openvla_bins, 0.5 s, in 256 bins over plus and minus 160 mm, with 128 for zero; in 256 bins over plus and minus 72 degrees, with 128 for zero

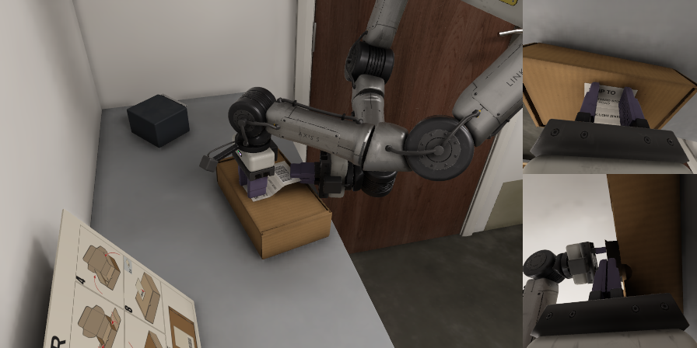R 73 -3 969, -100 -3 5, 1 78 62, 0. L -19 22 947, -2 79 61, -41 -56 72, 34. Base. Camera 686, -1 -78 -62

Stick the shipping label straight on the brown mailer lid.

128 127 127 128 128 128 28 128 129 128 128 128 128 92 128 128 128
